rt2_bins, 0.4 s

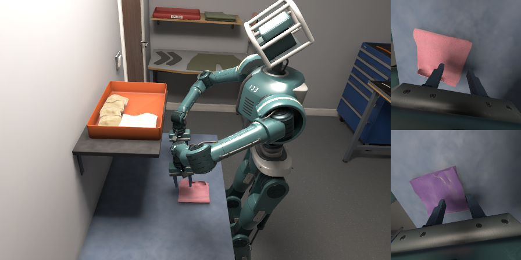R 397 -160 63, -10 1 -99, 99 0 -10, 50. L 379 101 64, -12 1 -99, 99 0 -12, 55. Base. Camera 389 1068 1028, -4 -83 -56, -100 1 6

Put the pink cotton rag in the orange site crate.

0 128 128 125 128 128 128 139 128 128 125 128 128 128 128 128 128 128
